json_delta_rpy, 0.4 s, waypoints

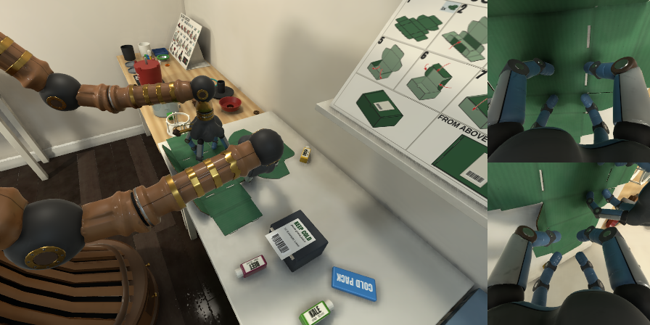R 790 -107 111, 28 61 -74, 56 53 64, 49, tips 0 -34 178, 35 0 179, 0 35 179, -35 0 179. L 696 70 20, 0 0 -100, -71 70 0, 85, tips 0 52 178, 50 -2 177, -4 -52 177, -52 1 178. Base. Camera 478 -599 651, 36 62 -70, 88 -47 3

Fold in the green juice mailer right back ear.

{"right": {"position": {"x": 7.7, "y": -58.3, "z": -28.0}, "rotation": {"roll": -5.3, "pitch": 6.7, "yaw": -4.1}, "thumb": {"thumb_x": 0.0, "thumb_y": -0.8, "thumb_z": 0.8}, "index": {"index_x": 0.1, "index_y": 0.0, "index_z": 0.0}, "middle": {"middle_x": 0.0, "middle_y": 0.0, "middle_z": -0.1}, "ring": {"ring_x": 0.6, "ring_y": 0.0, "ring_z": -0.1}}, "left": {"position": {"x": -4.8, "y": 0.3, "z": -15.9}, "rotation": {"roll": -0.1, "pitch": 0.1, "yaw": -0.3}, "grip": 0.45, "thumb": {"thumb_x": 0.0, "thumb_y": 1.1, "thumb_z": 0.8}, "index": {"index_x": 4.0, "index_y": 1.5, "index_z": 0.8}, "middle": {"middle_x": 3.8, "middle_y": -2.0, "middle_z": 1.8}, "ring": {"ring_x": -1.8, "ring_y": -0.9, "ring_z": 0.9}}, "base": {"forward": 0.4, "left": 0.1, "turn_left": 0.0}}
